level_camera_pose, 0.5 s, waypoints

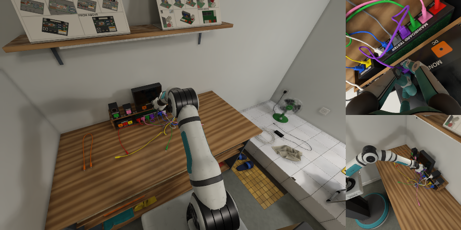R -133 715 869, -31 76 57, -32 -64 70, 39, tips 0 28 100, 7 2 146, 14 18 147, -10 30 144, -13 0 146. Base. Camera 866, 0 68 73, 100 0 0
R467679467469576557468436570039t500500500i500500500m500500500r500500500l500500500 B500500500

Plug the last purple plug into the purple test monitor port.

R468678468469576557468435569037t500500499i500504499m498498499r499500500l506507497
